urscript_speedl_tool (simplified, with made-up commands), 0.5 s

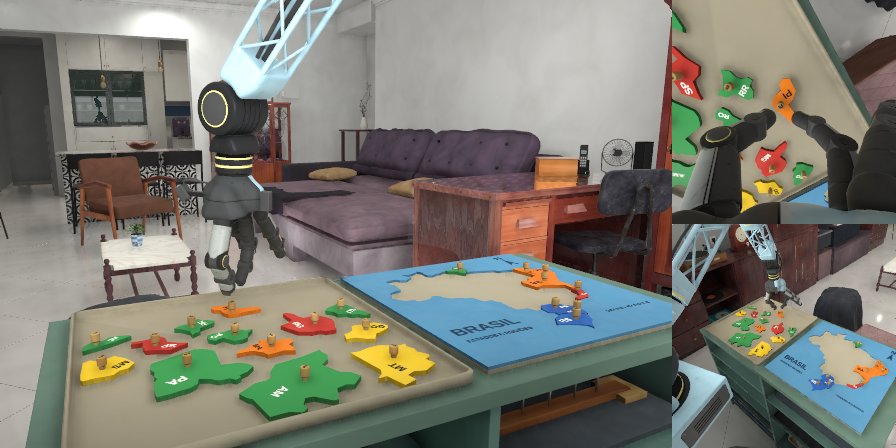R -174 253 856, -5 100 6, 29 -4 96, 21, tips 0 -23 176, 30 122 160, 0 21 178, -30 125 157. Base. Camera 326, 0 19 98, 100 1 0

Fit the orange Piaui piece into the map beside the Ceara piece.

speedl(in_tool([0.004, -0.002, 0.003, 0.00, 0.00, 0.02]), a=5)
rq_move(221)
set_thumb([0.000, 0.000, 0.000])
set_index([0.000, 0.000, 0.000])
set_middle([0.000, 0.000, 0.000])
set_ring([0.000, 0.000, 0.000])
set_base([0.000, 0.000, 0.000])
